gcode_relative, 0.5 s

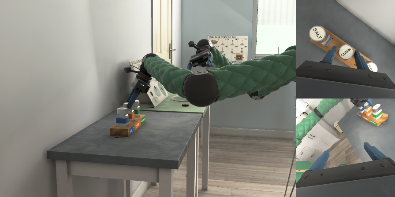R 650 -46 1006, -9 87 -49, 91 -13 -39, 110. L 862 317 873, 42 26 -87, 53 -85 0, 56. Camera 112 1831 1188, 39 -90 -17, -92 -40 -1

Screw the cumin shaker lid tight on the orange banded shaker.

T1 G91 G1 X0.0 Y-0.6 Z0.0
T2 G91 G1 X1.8 Y-0.1 Z-0.7 A-9.6 B14.8 C10.4 S56.4
